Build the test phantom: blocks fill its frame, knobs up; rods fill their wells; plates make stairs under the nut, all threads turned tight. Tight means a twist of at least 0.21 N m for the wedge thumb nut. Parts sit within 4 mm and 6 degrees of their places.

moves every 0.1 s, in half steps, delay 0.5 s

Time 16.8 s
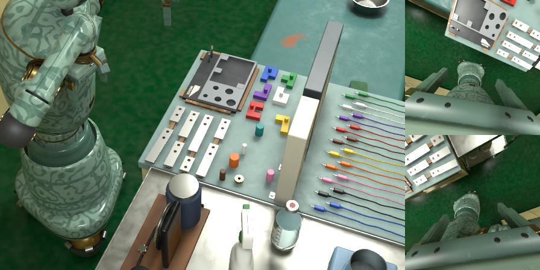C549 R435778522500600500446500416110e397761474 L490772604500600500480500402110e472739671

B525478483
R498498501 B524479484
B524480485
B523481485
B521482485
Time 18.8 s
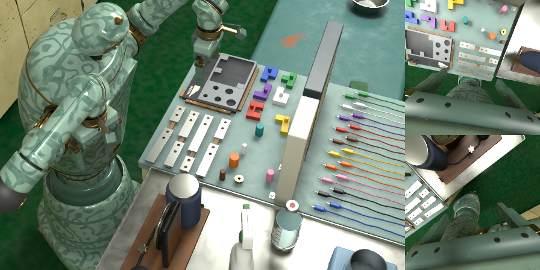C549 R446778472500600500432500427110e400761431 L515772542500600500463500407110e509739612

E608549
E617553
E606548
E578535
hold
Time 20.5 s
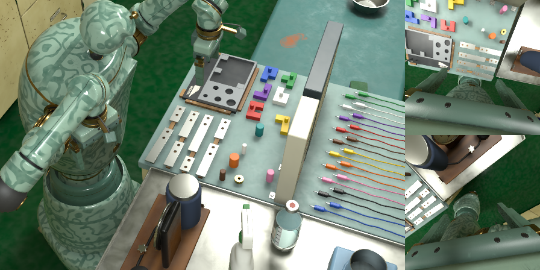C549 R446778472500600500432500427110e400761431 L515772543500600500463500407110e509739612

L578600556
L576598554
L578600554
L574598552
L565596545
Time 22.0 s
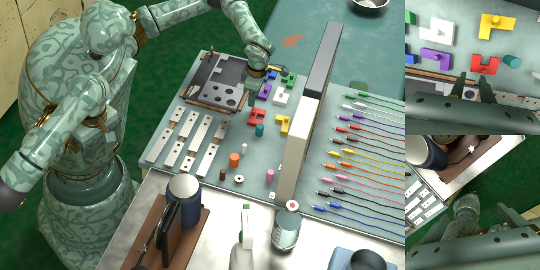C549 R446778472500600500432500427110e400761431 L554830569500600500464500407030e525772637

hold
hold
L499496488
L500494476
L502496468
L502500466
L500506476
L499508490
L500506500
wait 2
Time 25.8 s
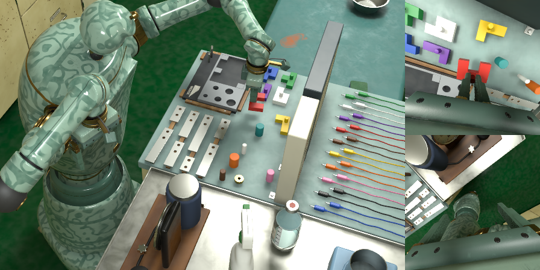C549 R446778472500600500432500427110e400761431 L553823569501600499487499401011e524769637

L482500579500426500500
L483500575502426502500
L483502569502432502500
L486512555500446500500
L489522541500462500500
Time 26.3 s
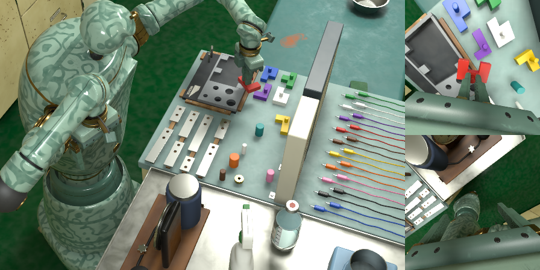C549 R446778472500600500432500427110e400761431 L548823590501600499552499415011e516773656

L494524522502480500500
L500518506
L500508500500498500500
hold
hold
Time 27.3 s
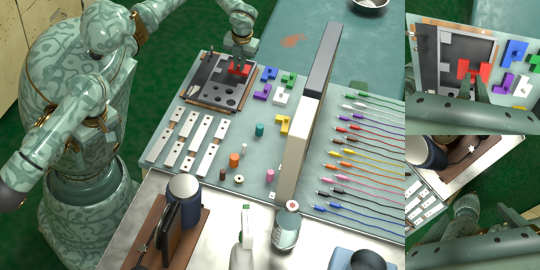C549 R446778472500600500432500427110e400761431 L544828607500600500591500459011e507781670

L498504502500502500500
L498506500
L498506500
L500508500
L500512500
L500514500
L498516500
L498514502
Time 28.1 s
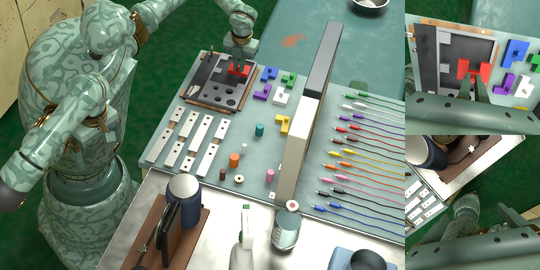C549 R446778472500600500432500427110e400761431 L544829608500600500591500458011e507781670

L500508502
hold
L498500500
hold
hold
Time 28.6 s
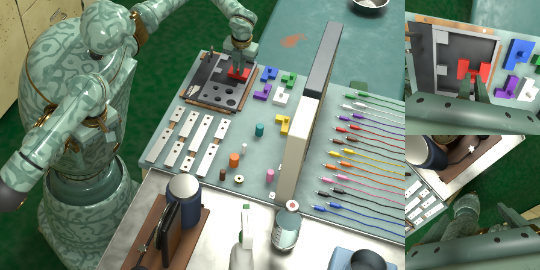C549 R446778472500600500432500427110e400761431 L544833608500600500591500458011e507783670

L500498500500500500510
L500498500500500500508
hold
hold
hold
L498492500
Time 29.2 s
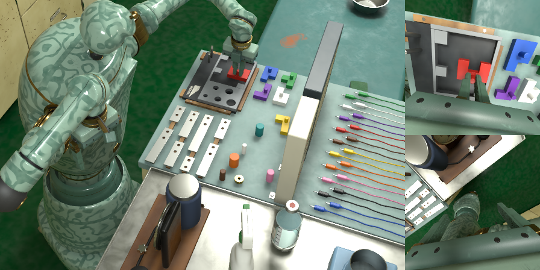C549 R446778472500600500432500427110e400761431 L544834608500600500591500458021e507783670

L498482500
L502470498500502500500
L508464495500506500511
L530476480500518500500
L555488464500532500500
L580496446500548500500
L597500435500558500500
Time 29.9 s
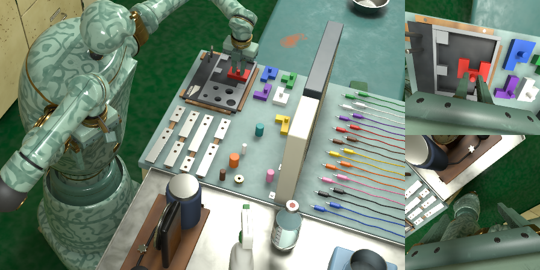C549 R446778472500600500432500427110e400761431 L544831608500600500591500458019e507782670

L603500431500560500500
L597500435498556498500
L576506449498546498500
L555514466498534498500
L529516482498518498500
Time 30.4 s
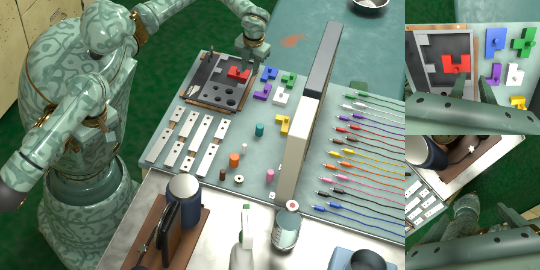C549 R446778472500600500432500427110e400761431 L558827598500600500575500433030e518776655

L511514493500506498500
L502508500
hold
hold
hold
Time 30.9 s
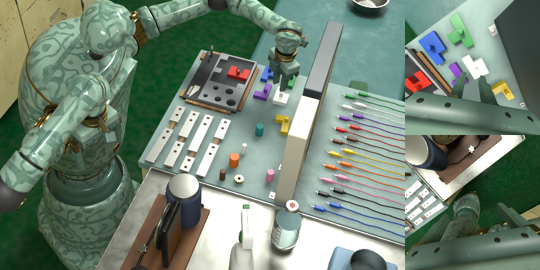C549 R446778472500600500432500427110e400761431 L579829585499600500541500409030e526776635

hold
L500508502
L500518502500500498500
L500524502
L498524502
L498518502
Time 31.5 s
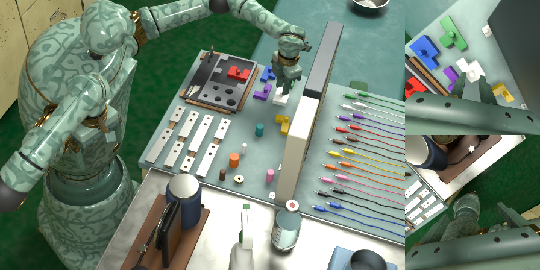C549 R446778472500600500432500427110e400761431 L579831584500600500540500408030e526776635

L500512500
L500506500
L498502500500500500470
hold
hold
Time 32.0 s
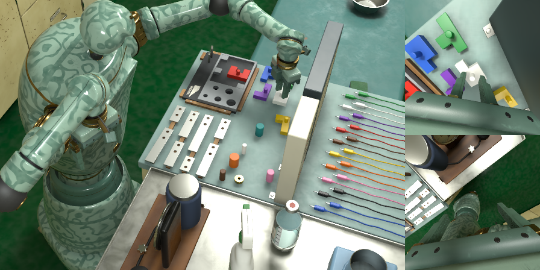C549 R446778472500600500432500427110e400761431 L579836585501600500540500408030e527779636

L500498500
L500496500
L498488500
L498478500
L498458502
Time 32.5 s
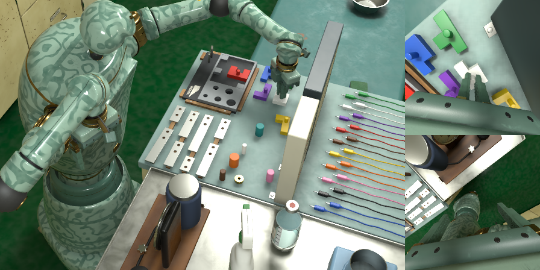C549 R446778472500600500432500427110e400761431 L579838585500600500540500408011e527780636

L498444502
L498452500
L496474502500496500500
L487490515500484500500
L474496528500470500500
L457496543500452500500
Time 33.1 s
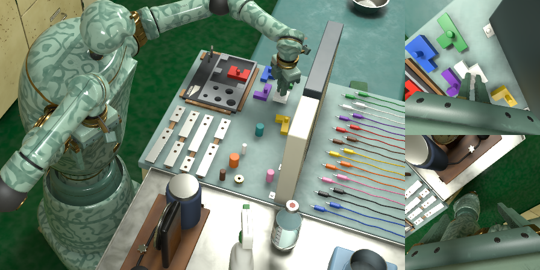C549 R446778472500600500432500427110e400761431 L579831585501600500540500408011e526775635

L442498556500438500500
L435500565500430500500
L433500567500426502500
L433498565500426502500
L433498565500424502500
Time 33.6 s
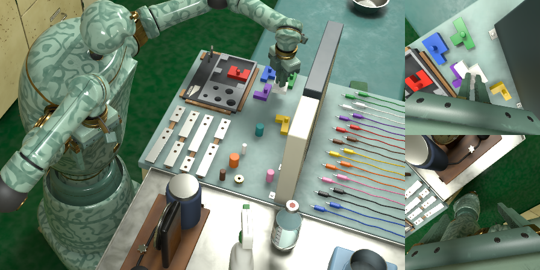C549 R446778472500600500432500427110e400761431 L575826589501600500555499416011e523774643

L433498567500424502500
L433500565500426502500
L437500562500430502500
L444500556500438502500
L459502541500454502500
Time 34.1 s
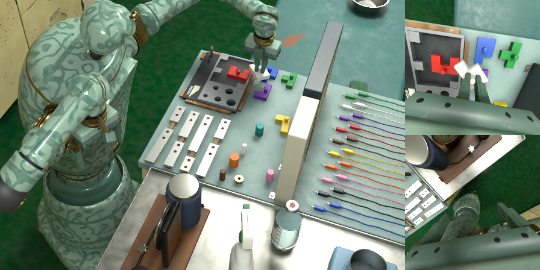C549 R446778472500600500432500427110e400761431 L558826606501600500595499469011e511779665

L474504524502472500500
L487508511502486500500
L496510504
L500508502
hold
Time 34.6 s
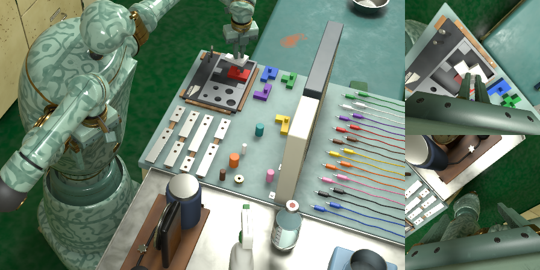C549 R446778472500600500432500427110e400761431 L542826622501600500595500532011e497786679

hold
hold
hold
hold
hold
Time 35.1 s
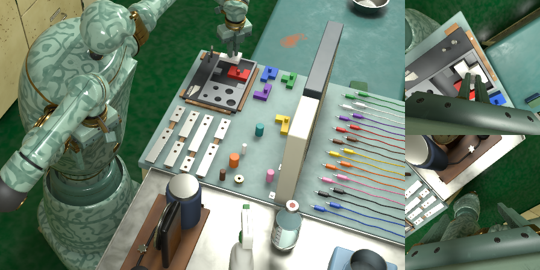C549 R446778472500600500432500427110e400761431 L540828625500600500591499540011e495787680

L498500500
L498502500
L498506500498500500500
L498510500
L500512500
L500514500
L498516502
L498516502
L500512500
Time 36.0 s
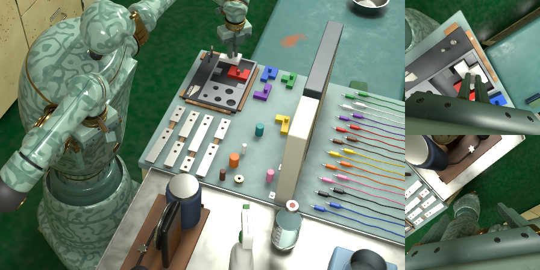C549 R446778472500600500432500427110e400761431 L539829625500600500592500540011e494788681

L500508500
hold
L498500500
hold
hold
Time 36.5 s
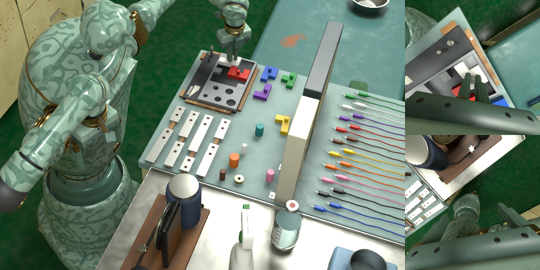C549 R446778472500600500432500427110e400761431 L540834625500600499591500540011e494789681

L500500500500500500510
L500500500500500500508
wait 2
L498494500
L498486500
L498476500
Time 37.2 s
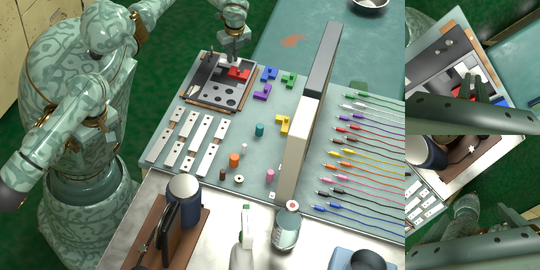C549 R446778472500600500432500427110e400761431 L540834625500600500592500540021e494789681

L500468500
L508470499502504500511
L520484495504510502500
L545494487506522502500e540474469
L576500475512534503500e562462448
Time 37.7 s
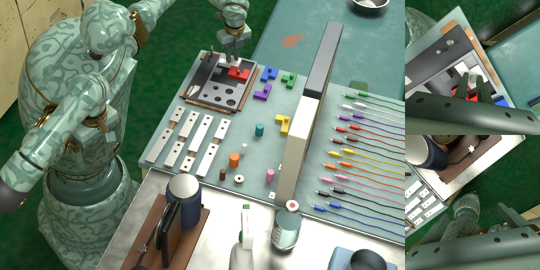C549 R446778472500600500432500427110e400761431 L539832625500600500592500540019e494789681

L599500469516544503500e575456427
L609500466516550501500
L599500469514544499500
L576502477512534499500
L545508487508522499500
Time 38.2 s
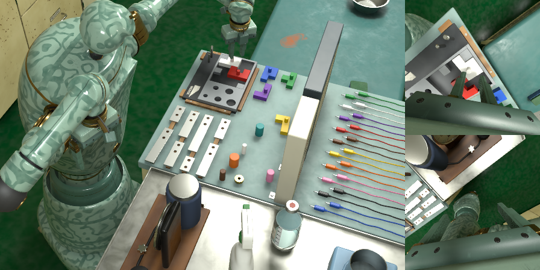C549 R446777472500600500432500427110e400760431 L547828623499600503596500529030e503783674

L520512495
L506510500
L500504500
hold
hold
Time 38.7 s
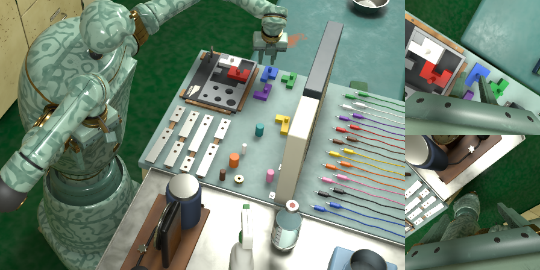C549 R446778472500600500432500427110e400760431 L571829615500599517600501492030e518776655

hold
hold
L500508502500502498500
L500516502
L498522502
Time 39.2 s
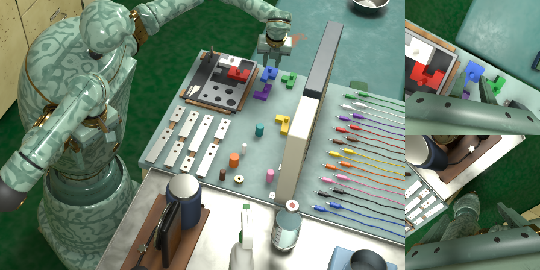C549 R446778472500600500432500427110e400760431 L572830615501598517599500490030e518777655

L498524502
L500518502
L500512500
hold
hold
L498498502498500500470
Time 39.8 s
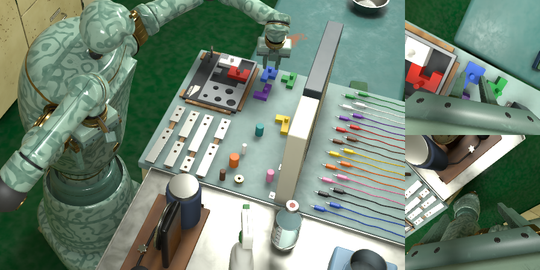C549 R446778472500600500432500427110e400760431 L572834615502598517599500489030e518779655

hold
L500500500500500500500
hold
L500498500
L498490502
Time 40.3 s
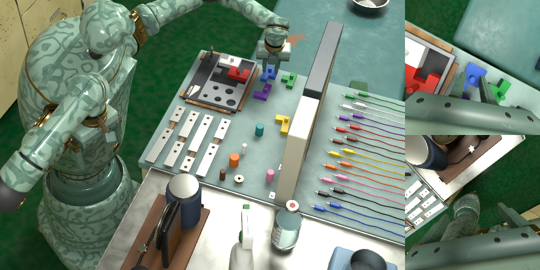C549 R446778472500600500432500427110e400760431 L572837615502598517599500489027e518780656

L498478500
L498458500
L498444500
L498454500
L492474501
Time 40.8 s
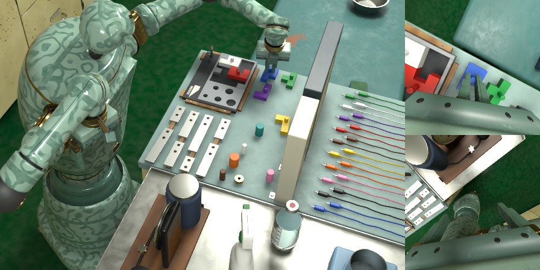C549 R446778472500600500432500427110e400760431 L573837615502599517599500489011e518780656

L473488506
L451496512
L426498519
L412500522
L427502517
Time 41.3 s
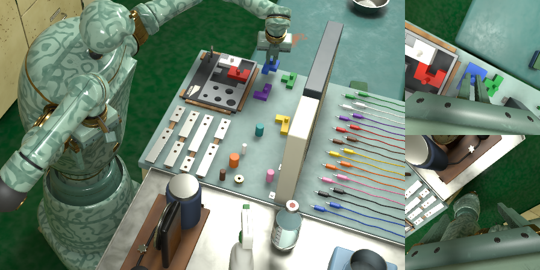C549 R446778472500600500432500427110e400760431 L572826615502599517599499489011e517775655

L451504510
L477508506
L492512503
hold
hold
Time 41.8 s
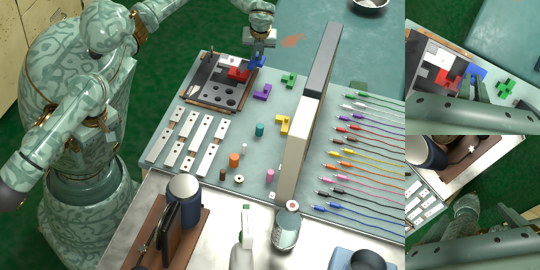C549 R446778472500600500432500427110e400760431 L556825619503599517599499489011e508777668

hold
hold
hold
hold
hold
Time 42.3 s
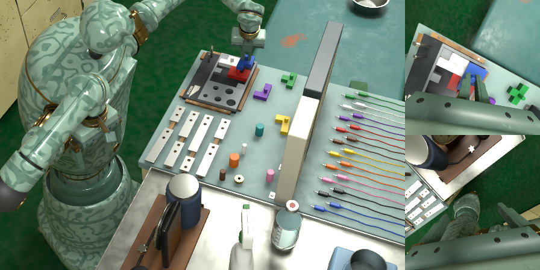C549 R446778472500600500432500427110e400760431 L551827620502599517599500489011e507778669

L500502500
L500504500
L500506500
L498508500
L498510500
L500512500
L500516500
L498518502
L500514502
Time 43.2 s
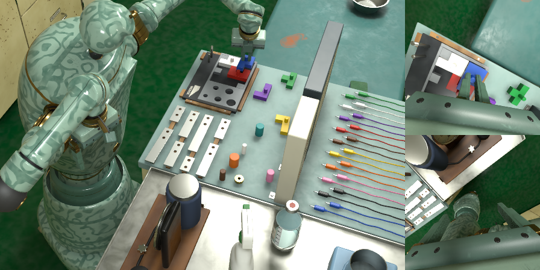C549 R446778472500600500432500427110e400760431 L551829620502599517599500489011e507779669

L500508500
hold
hold
hold
L498500500500500500510
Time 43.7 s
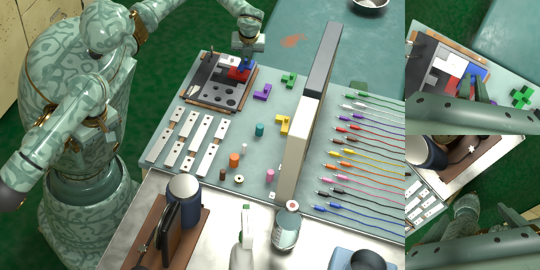C549 R446778472500600500432500427110e400760431 L551833620502599517599500489011e507781670

L498500500500498500508
hold
L500498500500500500500
L500494500
L500486502
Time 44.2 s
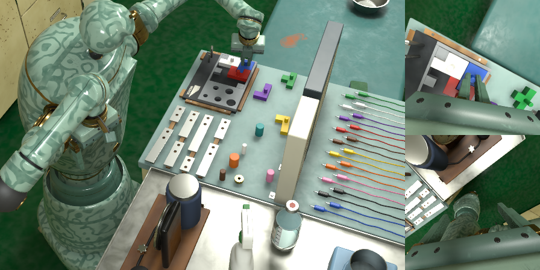C549 R446778472500600500432500427110e400760431 L551834620502599517599500489013e507781670

L500478502
L498474500
L502476498500504500500
L512488495500512500500
L529498490500528500511
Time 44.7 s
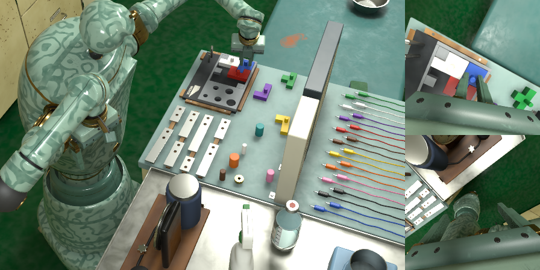C549 R446778472500600500432500427110e400760431 L551833620502599517599500489019e507780670

L547500483500546500500
L562498476500560500500
L570498473500568498500
L576498473500574498500
L576500473500574500500
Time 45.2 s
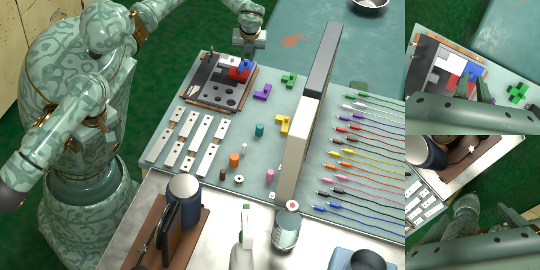C549 R446778472500600500432500427110e400760431 L553828619503599517599500483024e508778668

L576500473500572498500
L574498473500572498500
L568498475498566498500
L556502478498554498500
L537506487500536498500
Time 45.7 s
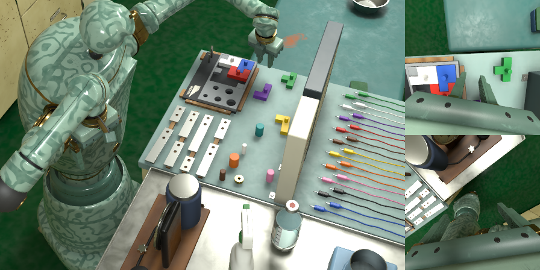C549 R446778472500600500432500427110e400760431 L572828613512599512571500430030e516776658

L519510493500518498500
L506508498
hold
L500500502500500500500
hold
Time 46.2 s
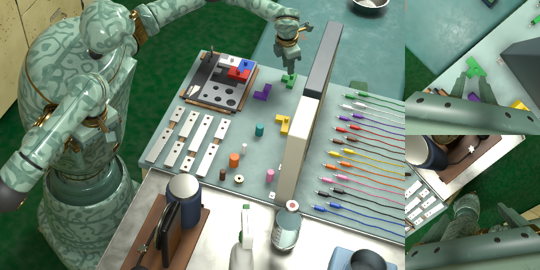C549 R446778472500600500432500427110e400760431 L589829606517599503521500402030e522776647

hold
hold
L498506500
L500516502
L500522502
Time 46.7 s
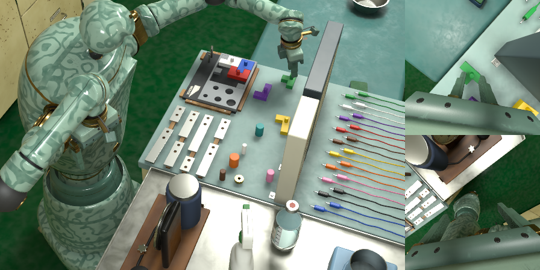C549 R446778472500600500432500427110e400760431 L591831606517598502515500401030e522777647

L500524502
L498518500
L498512500
hold
L500500500500502500470
hold
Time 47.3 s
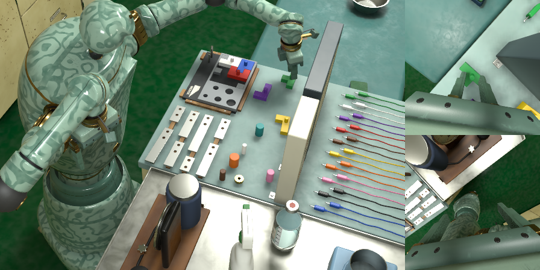C549 R446778472500600500432500427110e400760431 L591834606517598502516500401030e522779647

hold
hold
hold
L498490500
L498478500
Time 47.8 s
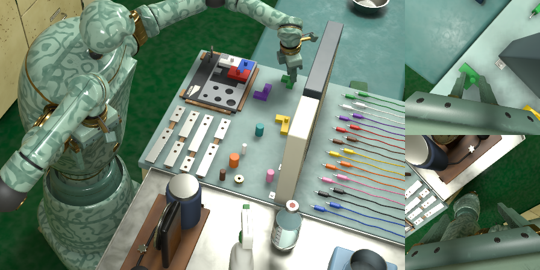C549 R446778472500600500432500427110e400760431 L591837606517598502515500401013e522780647

L498456500
L498440500500498500500
L490444499500492500500
L478460500500482500500
L460478499500464500500
L442492496500446500500
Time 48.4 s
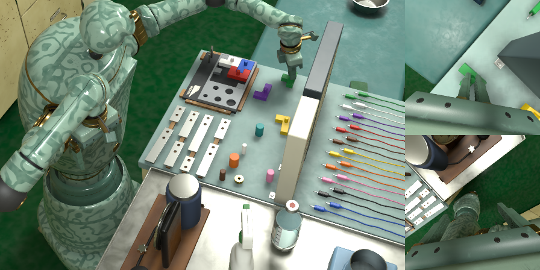C549 R446778472500600500432500427110e400760431 L591834606517598502515500401011e522777647

L428498495500434500500
L422500494500430502500
L420498494500428502500
L418498494500426500500
L418500494500426500500
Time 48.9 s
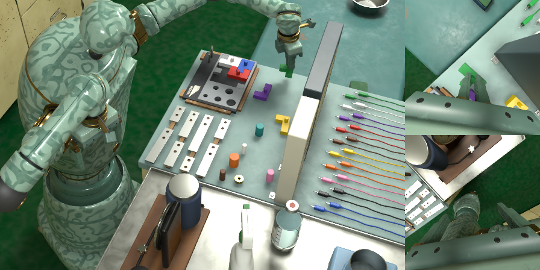C549 R446778472500600500432500427110e400760431 L585823605517598506535499406011e519773650

L418500492500426502500
L420498492500428502500
L424500494500432502500
L436500495498442502500
L450502496500454502500
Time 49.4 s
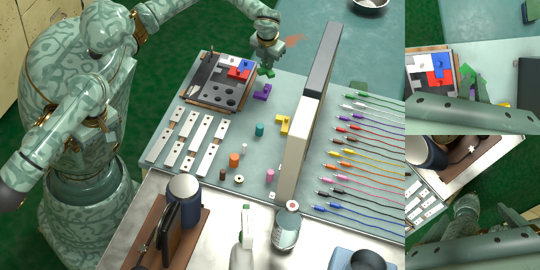C549 R446778472500600500432500427110e400760431 L563823604510598515586499448011e516772656

L470510498500472500500
L488518499500488500500
L496520500
L498516500
L500508500
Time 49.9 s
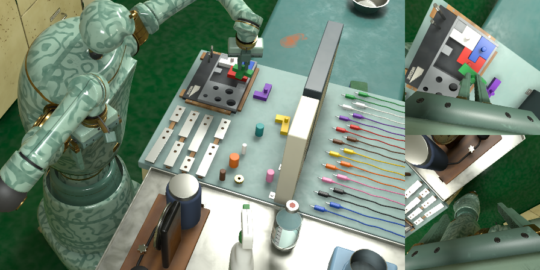C549 R446778472500600500432500427110e400760431 L544823602500599517600499507011e514775659

hold
hold
hold
hold
hold
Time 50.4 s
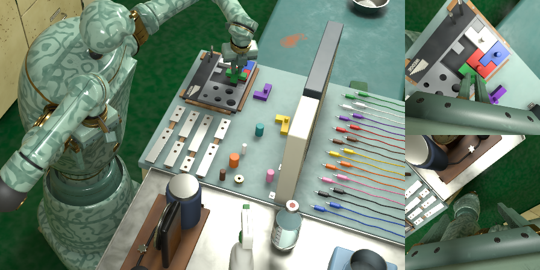C549 R446778472500600500432500427110e400760431 L541827602498598517599500516011e515777660

hold
L498502500
L498504500498502500500
L498506500
L498508502
L498510500
L500512500
L500516500
L498518500
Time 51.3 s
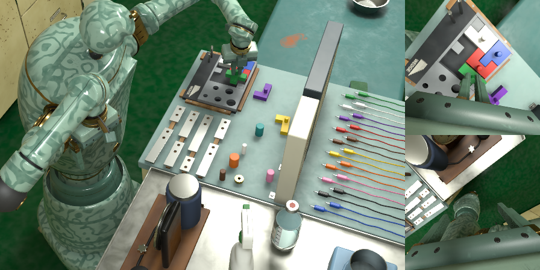C549 R446778472500600500432500427110e400760431 L542828602498599517599500515011e515778660

L498514500
L500508500
hold
hold
L500500502500500500510
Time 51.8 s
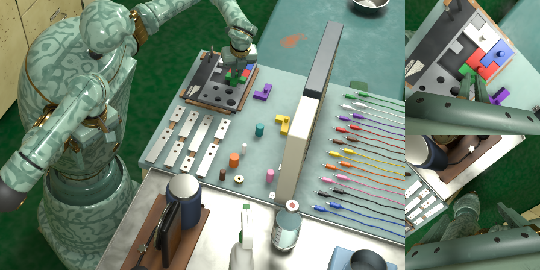C549 R446778472500600500432500427110e400760431 L541832602498599517599500515011e515780660

L500500502500500500508
hold
hold
L498498500
L498490500
